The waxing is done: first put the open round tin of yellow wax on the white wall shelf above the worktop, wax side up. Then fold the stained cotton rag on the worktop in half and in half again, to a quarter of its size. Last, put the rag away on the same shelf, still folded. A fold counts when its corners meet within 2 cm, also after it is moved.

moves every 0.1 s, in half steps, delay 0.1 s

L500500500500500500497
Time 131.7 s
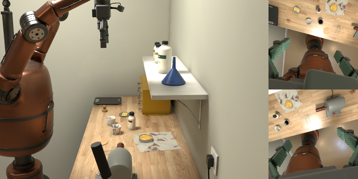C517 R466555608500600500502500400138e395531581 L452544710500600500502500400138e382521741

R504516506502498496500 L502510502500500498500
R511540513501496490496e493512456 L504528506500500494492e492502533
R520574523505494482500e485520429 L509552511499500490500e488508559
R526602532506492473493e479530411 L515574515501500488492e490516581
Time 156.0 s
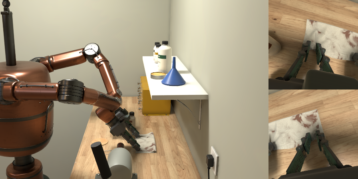C517 R502698636564576501501500400021e432599569 L502698678564577501501500400022e435586734

R499504480498500500510 L499504518500500500509
R499504480 L499504520
R499504480 L499504518
L499504514
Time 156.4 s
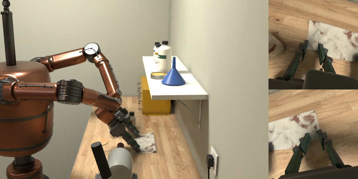C517 R502698634565576501501500400033e431599567 L502698681565576500501500400034e435585737

hold
hold
hold
hold
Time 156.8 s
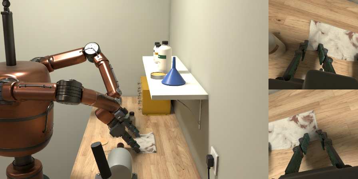C517 R502698633565576501501500400034e430599566 L502698682565576500501499400034e435585737

R496480494 L498498504
R491452491498502502503 L498490504
R481420485 L496482502
R468398480500500502507e465428462 L496474500
R458384469e452420451 L496470498
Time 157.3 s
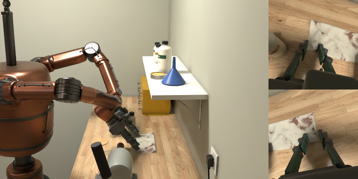C517 R501690631564577500500500400039e427592563 L502697682564577500501500400034e434583738

R451378462500498502505e440414442 L498470500
R449374456500498504500 L500474500500500502500
R446376452500498504506 L502476500500500504500
R448380442500500506500 L504476500501500508500
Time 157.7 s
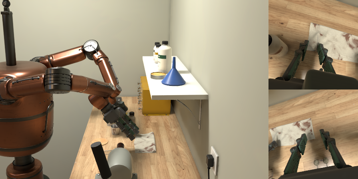C517 R493671625563577501501500400047e417579553 L501692682564577501501500400034e433580739

R447388428500500506506 L506476500501500510497
R449404410 L508476499499500514500e495486508
R450420393498500504505 L510478501499500514500
R453436379498500504500 L512476501499500516500
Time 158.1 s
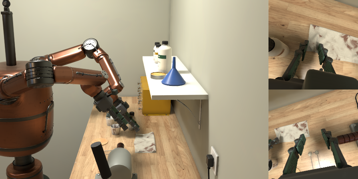C517 R484653613561579501502500400057e400572539 L502689682559581501501500400034e432578740

R456446371498500504505 L512478501499500516500
R458452369500500506500 L512478499499500516500
R458456369500500504505 L512478499499500514500
R458456371500500504500 L512478499499500514500
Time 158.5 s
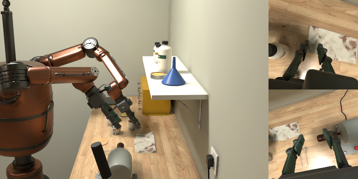C517 R478645595560580501502500400064e385573529 L504685682553585501501500400031e432578742

R461458377498500504500 L510478501499500512500
R466464396 L508482501499502512500
R474472422 L506486502
R485484455500502502500 L504492502500500506500
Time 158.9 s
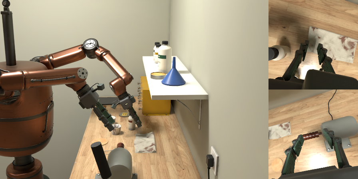C517 R472638575558581501502500400068e365577521 L506682682546589500501500400031e432580744

R492492479500502502503
L500498500500500502500
R500500498500500500500
hold
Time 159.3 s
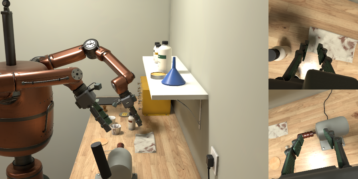C517 R470636569557582501502500400071e360578519 L506681682544590500501500400031e433581744

L500498500
hold
hold
L498524494500500500490
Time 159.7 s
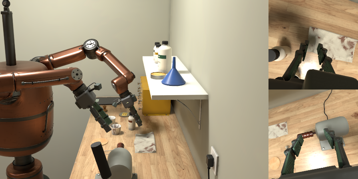C517 R470636569557582501502500400071e360578519 L507681682544590500500500400031e433581744

L493548486500502500482
L489568481
L489572481e512530471
L491564485500502498500
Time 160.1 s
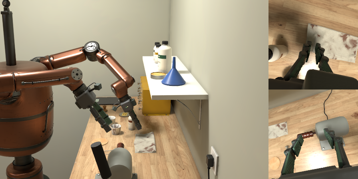C517 R470637569557582501502500400071e360578519 L505690680543590500499500400013e434585741

L495552492500502498503
L498540498
L498532504500500500506
L498520506
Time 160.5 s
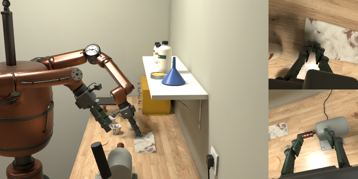C517 R470636569557582501502500400071e360579519 L505697679544590500499500400019e436589738

L498510506500500500508
L499504508
L499504510500500500513
L499504514
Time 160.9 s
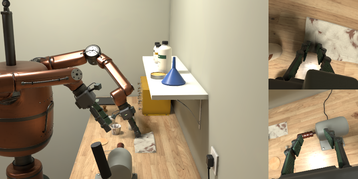C517 R470636569557582501502500400071e360578519 L505698679544590500499500400029e436589739

L499504514500500502513
L499504516
L499504514500500502505
hold
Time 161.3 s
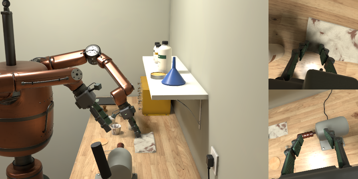C517 R470636569557582501502500400071e360579519 L505698681544590499499500400043e435589741

L499502508
L500488506
L502470504502500500490
L508450503
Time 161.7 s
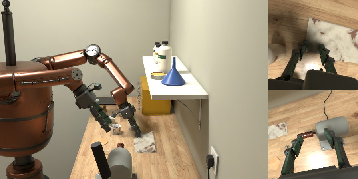C517 R470637569557582501502500400071e360579519 L505698682544590499499500400043e435589742

L516438505500500500487
L519440507
L519450507
L514466503
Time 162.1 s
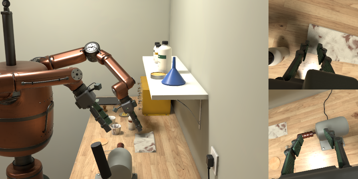C517 R470636569557582501502500400071e360579519 L508688683544590499499500400029e434584744

hold
hold
hold
hold
L511518509
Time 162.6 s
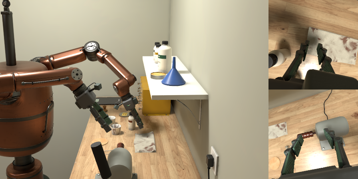C517 R470636569557582501502500400071e360579519 L509685683543590500499500400029e433584744

L521536516
L528552520500498500500
L528552520
L519544513
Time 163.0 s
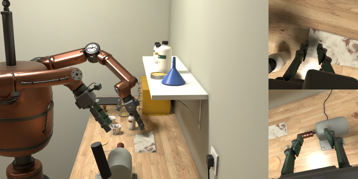C517 R470636569557582501502500400071e360579519 L512691686543590500499500400029e435590744

L511536507
L504530502
L500530502500500498493
L500522498
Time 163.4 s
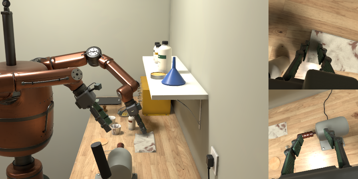C517 R470636569557582501502500400071e360579519 L514697687543590500499500400029e436594743

L500512494500500500486
L499506492
L499506492500500500492
L499506490
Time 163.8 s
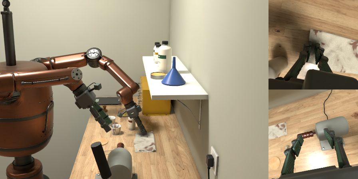C517 R470636569557582501502500400071e360578519 L514699686544590500500500400012e436595742

L499506490500500500495
L499506490
L499506488
hold
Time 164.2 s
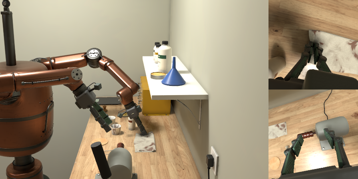C517 R470636569557582501502500400071e360579519 L514699684544590499500500400005e436595741

L500502494
L499482492
L499460486e497470488
L499440482e495462490
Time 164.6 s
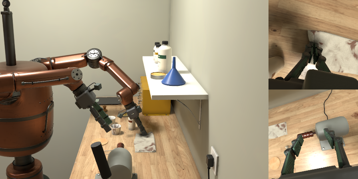C517 R470637569557582501502500400071e360579519 L514698683544590500500500400003e436594740

Re500496502 L499436482
L497456488
hold
L500492500
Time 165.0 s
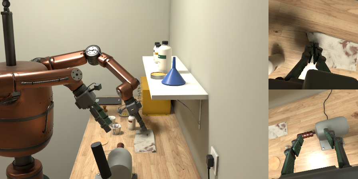C517 R470636569557582501502500400071e360578519 L514690680544590500499500400003e436589739

hold
hold
hold
L499482482
L499466462
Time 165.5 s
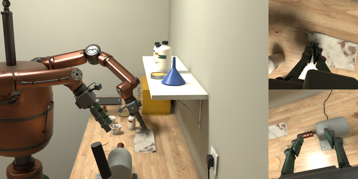C517 R470636569557582501502500400071e360578519 L514689680544590500500500400003e435588739

L497452438
L496454424
L496464416
L499474412
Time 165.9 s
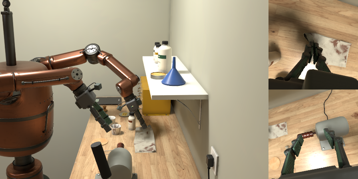C517 R470636569557582501502500400071e360578519 L514682671544590500500500400003e436586732

L499488408500500502500
L497502406500500506500
L497518408501500510500
L497530412501500510500
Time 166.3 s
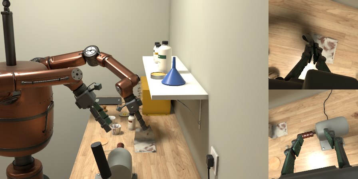C517 R470636569557582501502500400071e360578519 L514680656542591500500500400003e436591719

L500544420501500510500
L499554428499500508500
L500558442498502506500
L499556458
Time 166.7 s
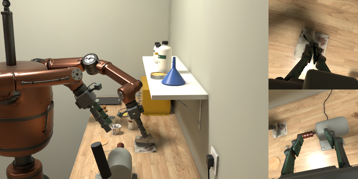C517 R470636569557582501502500400071e360578519 L514686644537593501500501400003e436600707

L502550472
L501546480500500500500
L501532488
hold
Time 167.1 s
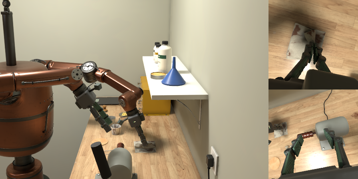C517 R470636569557582501502500400071e360578519 L514695638535594500499500400003e434609700

L500504498500500500500
hold
hold
hold
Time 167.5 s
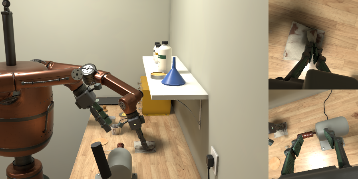C517 R470636569557582501502500400071e360578519 L513697637534594500499500400003e433611698

hold
L500500498500500500512
L500494496
L500470494
L502444500498500498500
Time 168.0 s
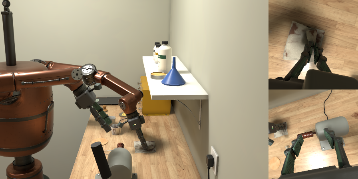C517 R470637569557582501502500400071e360578519 L513697636534594500499501400014e433611697

L508432525496500494496
L514442555491500489493
L520470579489498485500
L520500583487498485500
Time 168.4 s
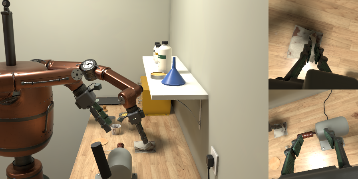C517 R470636569557582501502500400071e360578519 L515687641538592498499498400007e436601708

L513530563489500489500e511482571
L507550538e507508536
L501560514e503526508
L500560504500500500511
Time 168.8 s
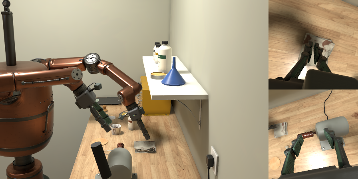C517 R470636569557582501502500400071e360578519 L517692650544590493499492400007e437600717

L500542496504500500500
L499520490506500500526
L499504484508500499500
L497502480508500499528
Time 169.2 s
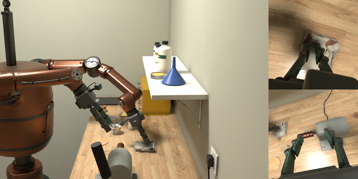C517 R470636569557582501502500400071e360578519 L517698650544590494499493400020e437603715

L498504478
L498504478504500502526
L500504478
L500504478502500502522
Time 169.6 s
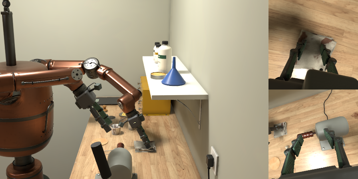C517 R470636569557582501502500400071e360578519 L517698646544590497499497400060e436605709

L500506478
L500506478502500500526
L502508476
L502508478
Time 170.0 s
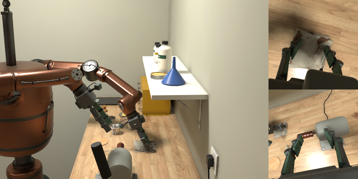C517 R470636569557582501502500400071e360578519 L517699642543590498499499400087e435608704

hold
L501500490498500500496
L502480496498500506500
L500458498501500512490
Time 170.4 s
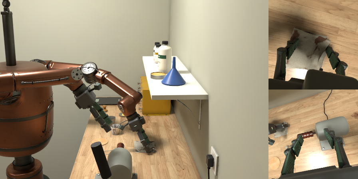C517 R470636569557582501502500400071e360578519 L518699640543590499499499400091e435610701

L494444498
L482442497502500502484
L466452497501500488500
L454464497500500474477
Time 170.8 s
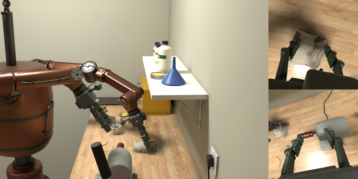C517 R470636569557582501502500400071e360578519 L516691639540592500499500400076e435604702

L446472498499500466500
L440476498499500464482
L442476498499500466500
L446480498500500468500
